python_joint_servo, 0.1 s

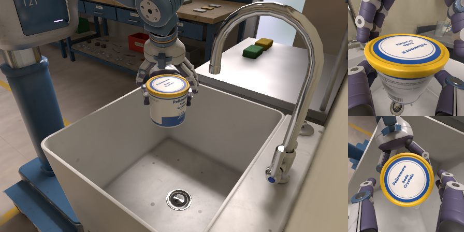R joints 119 -20 47 33 -78 -21, 625 46 997, -20 34 -92, 87 49 -1, 126, tips 0 -75 146, 12 74 147, -12 74 147. L joints 120 -2 110 133 -72 -83, 623 51 945, 67 -71 -22, -73 -68 0, 96, tips 0 57 146, 12 -56 147, -12 -56 147. Torso joints 718. Camera 989 -414 1297, -49 66 -57, 80 60 1
right.servo_j([2.078, -0.347, 0.818, 0.571, -1.360, -0.374])
right.gripper.move(0.126)
right.move_thumb(0.000, -0.075, 0.146)
right.move_index(0.012, 0.074, 0.147)
right.move_middle(-0.012, 0.074, 0.147)
left.servo_j([2.089, -0.032, 1.921, 2.320, -1.258, -1.447])
left.gripper.move(0.096)
left.move_thumb(0.000, 0.057, 0.146)
left.move_index(0.012, -0.056, 0.147)
left.move_middle(-0.012, -0.056, 0.147)
torso.move(0.718)

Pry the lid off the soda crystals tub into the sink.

right.servo_j([2.079, -0.356, 0.844, 0.581, -1.334, -0.383])
left.servo_j([2.094, -0.032, 1.928, 2.320, -1.260, -1.449])
left.gripper.move(0.081)
left.move_thumb(0.000, 0.013, 0.140)
left.move_index(0.012, -0.019, 0.144)
left.move_middle(-0.012, -0.018, 0.144)
